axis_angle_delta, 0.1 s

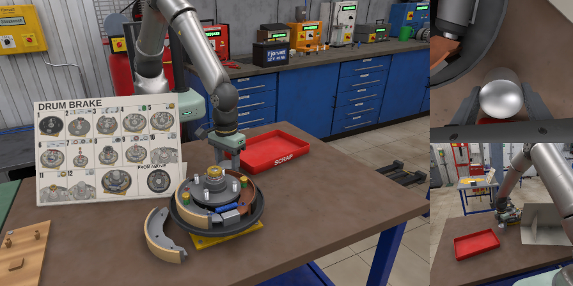R 569 111 43, 0 0 -100, -93 -38 0, 55. Camera 1232 -169 487, -84 31 -44, 37 93 -6

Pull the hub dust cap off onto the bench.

position: 0.0 0.0 -0.8; rotation: 0.04 0.03 -1.00 0.5; gripper: 4.5
